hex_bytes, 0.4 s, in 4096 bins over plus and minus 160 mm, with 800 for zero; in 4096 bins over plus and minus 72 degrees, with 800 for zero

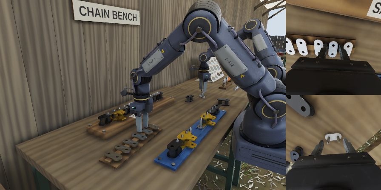R 418 339 1272, 0 100 0, -3 0 100, 66. L -10 359 731, 0 100 0, 55 -1 84, 39. Base. Camera 397, -1 28 96, 100 2 0

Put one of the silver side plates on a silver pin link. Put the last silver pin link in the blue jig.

80280095E7FC80B7F6C3C7FF7FC85A7F980880FFFF800800800
